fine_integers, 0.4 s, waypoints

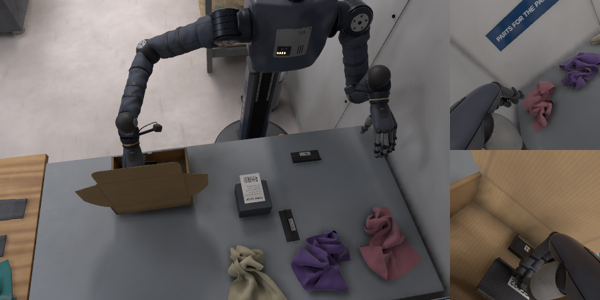R 388 -584 71, -1 0 -100, 100 0 -1, 0, tips 15 39 124, 21 52 125, 4 51 125, -12 51 122, -28 49 109. L 470 220 253, 26 0 -97, -97 0 -26, 96, tips 15 12 123, 21 -106 124, 4 -106 125, -13 -107 122, -28 -104 102. Base. Camera 956 -385 1196, -48 10 -87, 15 99 3
38824,-58429,7124,-22148,-22161,134,0,1550,3888,12398,2114,5169,12519,428,5142,12539,-1239,5124,12164,-2806,4854,10936,46966,21992,25261,-20839,20786,-2699,9600,1507,1199,12309,2108,-10568,12423,399,-10622,12529,-1253,-10687,12156,-2814,-10439,10221,0,0,0

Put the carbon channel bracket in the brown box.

38717,-58410,6609,-22187,-22194,15,54,1712,5844,11660,1986,3913,11952,419,4570,12223,-1223,5036,12131,-2798,4852,10937,46962,22007,25257,-20841,20788,-2699,9600,1507,1197,12309,2108,-10568,12423,399,-10622,12529,-1253,-10687,12156,-2815,-10439,10221,26,-1,0
